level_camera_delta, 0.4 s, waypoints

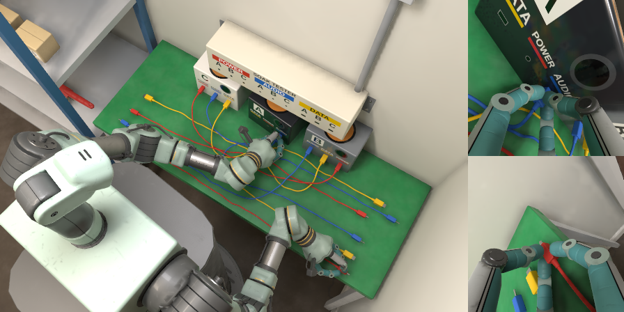R 265 1356 195, 68 57 -46, -47 82 32, 11, tips 0 -12 144, 14 6 144, -12 5 144. L 91 1316 595, 51 52 69, 32 -85 41, 2, tips 0 3 144, 12 -4 147, -11 -5 147. Base. Camera 1372, -3 93 38, 100 3 0

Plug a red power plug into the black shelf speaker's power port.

R500501501500500500505t500500503i498502503m500503503 L502499503501500500498t500494497i483506491m515508491 B500500500
